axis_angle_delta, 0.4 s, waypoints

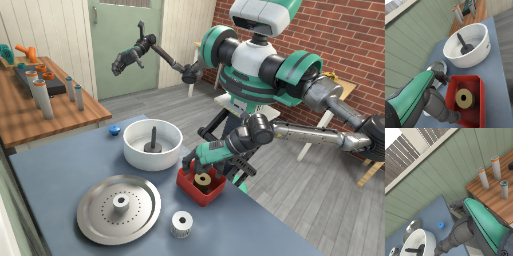R 450 -337 216, 34 86 -38, 87 -45 -23, 96, tips 15 -12 123, 21 106 124, 4 106 125, -13 107 122, -28 104 102. L 466 219 92, 1 0 -100, -70 72 0, 78, tips 15 0 124, 24 -94 125, 7 -93 125, -10 -40 66, -21 -40 59. Camera 821 488 533, -59 -59 -55, -77 62 16

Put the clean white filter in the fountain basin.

right position: 0.0 0.0 0.0
left position: 11.1 7.1 -1.7; rotation: -0.01 0.04 1.00 8.2; gripper: 7.8; thumb: 0.0 0.0 0.0; index: 0.0 0.1 0.0; middle: 0.0 0.0 0.0; ring: 0.0 0.0 0.0; little: 0.0 0.1 0.0
